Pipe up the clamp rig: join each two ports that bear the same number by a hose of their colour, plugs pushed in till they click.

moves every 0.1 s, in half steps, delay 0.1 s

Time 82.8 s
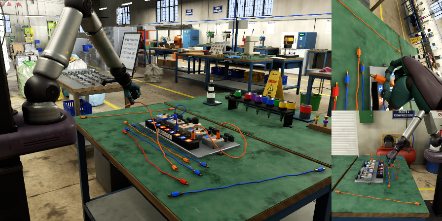C516 R459589601537593500502500600000t518537606i521554608m506545563r490543556l478542551e417473520

R560454497504462463500
R567462497505462462500
R574470496508462462500
R583480497511462463500
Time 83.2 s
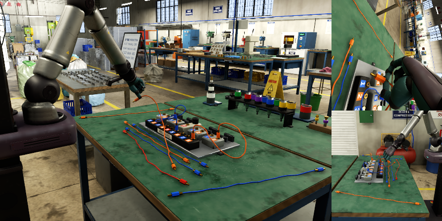C516 R469582601554584510481500598000t519537606i521554608m506545563r490543556l478542551e424473514

R588488497512464464500t503513492i500488492
R593492496514464463500t503516491i500486491
R594494495515462465500t502518489i502483488
R594496495518462465500t501520487i503481486
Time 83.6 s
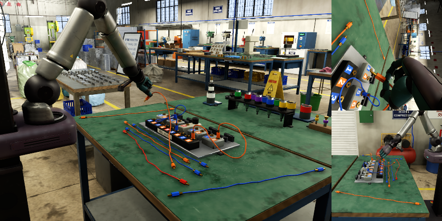C516 R483580602566571527462500593000t519537606i520554608m506545563r490543556l478542551e438478507

R597496496519462466500t502522485i504479484
R596496497522462467500t503524483i505477482
R597496496523462468500
R597504496524462470500
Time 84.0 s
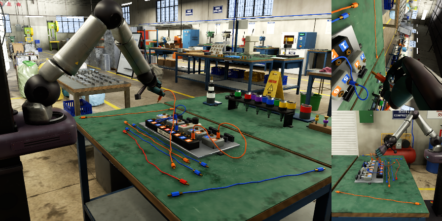C516 R498579603569555547444500583000t518538606i519553608m506545563r490543556l478542551e454489497

R596518497524462470500t503522485i505479484e578594475
R583556504519468476500t503525482i505477481e576608498
R567590510514476483500
R544600513510486490500
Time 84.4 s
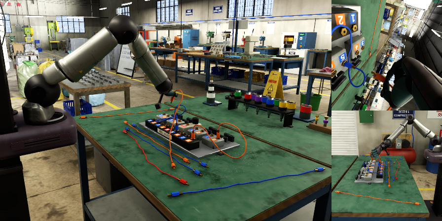C516 R513582603566538565430500571000t518538606i519553608m506545563r490543556l478542551e466504495

R526592513
R513568510
R507546505t503523484i505478483
R505532503t502519487i504481486m500500499r500501499l500500499
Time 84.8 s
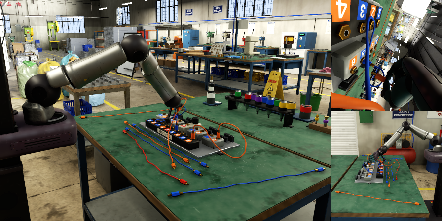C516 R518596606564534569427500568000t518538606i519554608m506545563r490543556l478542551e471516498

R503524503t502517489i504483488
R501516502t502520487i504481486
Rt503522485i505479484
Rt504524483i506477482m500500501r500500501
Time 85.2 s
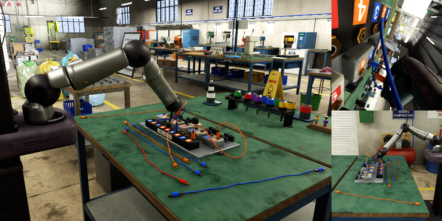C516 R518600606564534569427500568000t518538606i519554608m506545562r490544555l478542550e472518499

Rt504525482i506477481
Rl501500501
hold
hold
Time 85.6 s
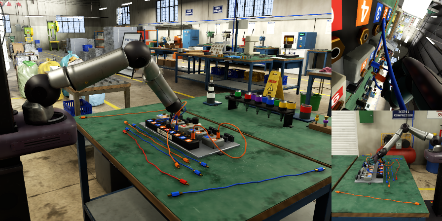C516 R518600606564534569427500568000t518538606i519554608m506545563r490544556l478542551e472518499

hold
hold
hold
hold
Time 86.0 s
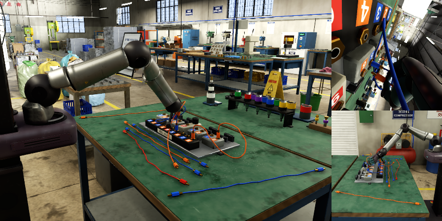C516 R518600606564534569427500568000t518538606i519554608m506545563r490544556l478542551e472518499

hold
hold
hold
hold
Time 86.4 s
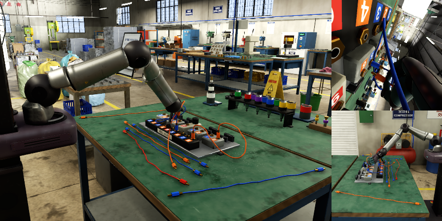C516 R518600606564534569427500568000t518538606i519554608m506545563r490544556l478542551e472518499

R507506496
R513514494
R515520493
R509518495
R502516496
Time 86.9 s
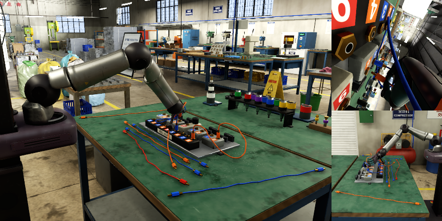C516 R520602606564534569427500568000t518538606i519554608m506545563r490544556l478542551e472520499

R499510498498500501500t503522485i505479484m500500499r500500499l500500499
R497508497494500505500t502518489i504483488m500501498r500500498
R496504495489500509500t501513492i503486491
R494504492485500513500t502512493i503487492r500500499
